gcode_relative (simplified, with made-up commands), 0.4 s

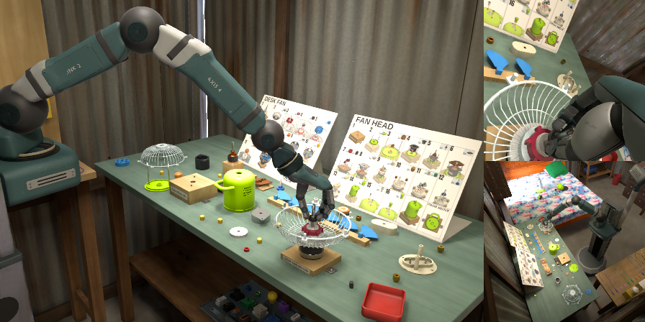R 505 -520 130, 1 -2 -100, 63 -77 2, 13, tips 15 31 125, 21 59 125, 4 59 126. Base. Camera -342 -1028 615, 71 62 -33, 66 -75 0

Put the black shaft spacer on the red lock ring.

G91 G1 X-0.1 Y0.2 Z-14.5 A0.0 B0.0 C0.0 S0.3
